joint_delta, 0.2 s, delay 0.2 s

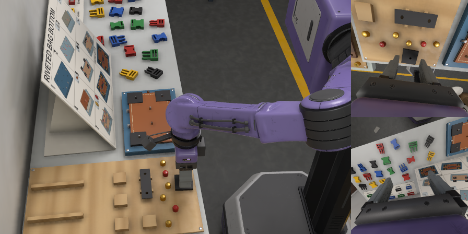R joints 141 12 12 71 7 -86 32, 597 -266 1104, 0 0 -100, 0 100 0, 94. L joints 127 57 33 114 79 71 26, 450 296 898, 0 0 -100, 0 -100 0, 54. Torso joints 770. Base. Camera 510 1043 1848, -3 -70 -71, -100 4 1

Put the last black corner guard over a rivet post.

L461495503487492461518500 B500500500
